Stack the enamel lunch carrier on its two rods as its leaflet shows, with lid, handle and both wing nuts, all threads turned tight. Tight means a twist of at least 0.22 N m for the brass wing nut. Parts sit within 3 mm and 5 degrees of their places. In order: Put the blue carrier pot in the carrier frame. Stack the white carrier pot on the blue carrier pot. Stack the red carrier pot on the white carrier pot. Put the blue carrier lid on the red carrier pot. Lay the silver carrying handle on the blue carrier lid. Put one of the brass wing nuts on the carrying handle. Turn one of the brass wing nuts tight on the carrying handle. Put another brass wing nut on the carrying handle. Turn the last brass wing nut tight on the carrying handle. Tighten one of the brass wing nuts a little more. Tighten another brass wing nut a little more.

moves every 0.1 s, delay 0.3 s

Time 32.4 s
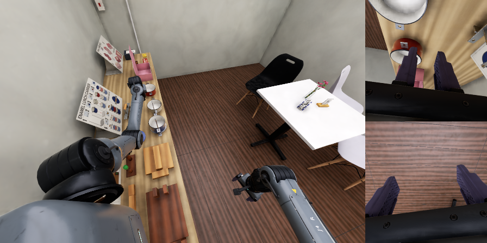C554 R576685272500600500450500587094e573588205 L419662434487588547404500473030e434636322 E560554

L502513501498500499500
L504528501495501499500
L506540501492501498500
L507544501491501497500
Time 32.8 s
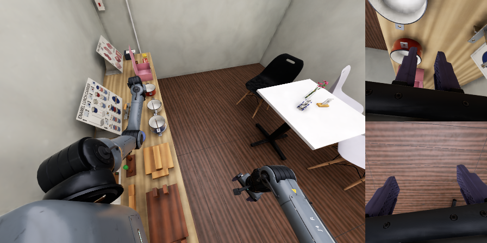C554 R576685272500600500450500587094e573588205 L419663434487588546404500473030e434636322 E560554

L506537501493501498500
L504525501496501499500
L502512500498501499500
hold
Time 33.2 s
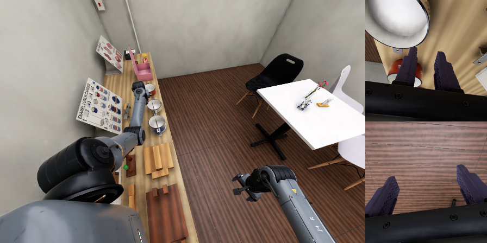C554 R577685272500600500450500587094e573588205 L421682435491593535403500475030e437632326 E560554

L500500500
hold
L500501500
L500507500
L500515500
